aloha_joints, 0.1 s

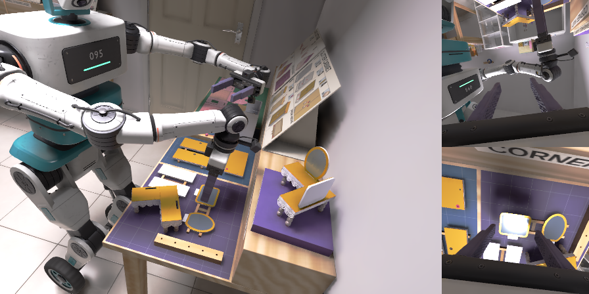R joints 80 -6 -74 41 -105 99 35, 550 2 858, -11 -2 -99, 18 -98 0, 95. L joints 72 54 -71 67 -11 93 89, 478 196 1085, -23 -97 -1, 97 -23 0, 70. Torso joints 327. Base. Camera 734 -554 1441, -24 77 -59, 91 40 15
[1.253, 0.950, -1.246, 1.163, -0.199, 1.616, 1.553, 0.55, 1.399, -0.102, -1.294, 0.710, -1.838, 1.723, 0.606, 0.74, 0.327, 0.000, 0.000, 0.000]

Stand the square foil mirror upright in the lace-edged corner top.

[1.252, 0.949, -1.246, 1.162, -0.199, 1.617, 1.552, 0.55, 1.395, -0.100, -1.296, 0.715, -1.846, 1.713, 0.609, 0.74, 0.327, 0.000, 0.000, 0.000]
